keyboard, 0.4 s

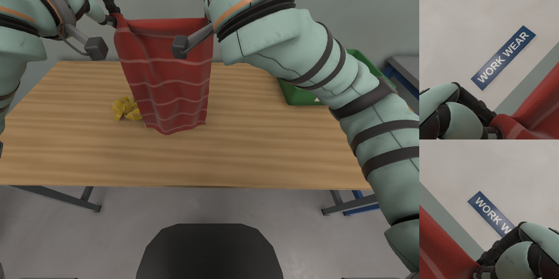R 3 124 373, -11 71 70, -11 -71 70, 0, tips 14 31 106, 18 42 106, 5 41 106. L -185 127 372, 10 71 70, -9 71 -70, 0, tips 14 -31 105, 19 -42 105, 5 -42 105. Base. Head 0 48. Camera 535, 0 84 55, 100 0 0

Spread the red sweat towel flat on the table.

R> d3 w1 L> d3 w1
